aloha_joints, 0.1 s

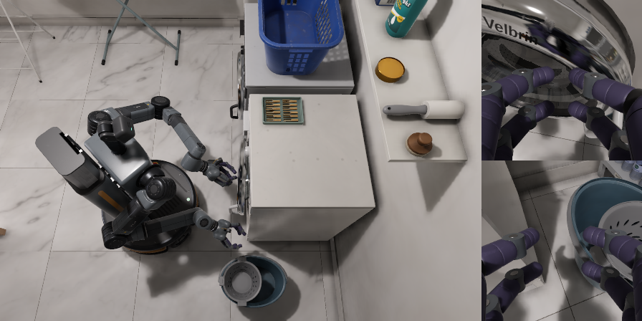R joints -63 -11 23 138 -30 -43 155, 218 -585 411, 33 -70 -64, -90 -43 0, 47, tips 22 -33 176, 22 33 176, -22 33 176, -22 -33 176. L joints 62 1 -79 111 -153 78 -19, 399 -346 601, 50 -57 -65, -57 -79 25, 15, tips 21 16 175, 22 -18 176, -22 -18 176, -22 18 176. Torso joints 240. Camera -26 -811 2243, 29 28 -91, 71 -71 1
[1.078, 0.012, -1.371, 1.932, -2.669, 1.367, -0.330, 0.10, 0.021, 0.016, 0.175, 0.022, -0.018, 0.176, -0.022, -0.018, 0.176, -0.022, 0.018, 0.176, -1.093, -0.194, 0.403, 2.403, -0.528, -0.757, 2.710, 0.31, 0.022, -0.033, 0.176, 0.022, 0.033, 0.176, -0.022, 0.033, 0.176, -0.022, -0.033, 0.176, 0.240]

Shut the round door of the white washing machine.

[1.115, -0.007, -1.384, 1.882, -2.646, 1.332, -0.318, 0.11, 0.022, 0.018, 0.176, 0.022, -0.018, 0.176, -0.022, -0.018, 0.176, -0.022, 0.018, 0.176, -1.090, -0.192, 0.403, 2.401, -0.526, -0.758, 2.709, 0.31, 0.022, -0.033, 0.176, 0.022, 0.033, 0.176, -0.022, 0.034, 0.175, -0.022, -0.033, 0.176, 0.240]
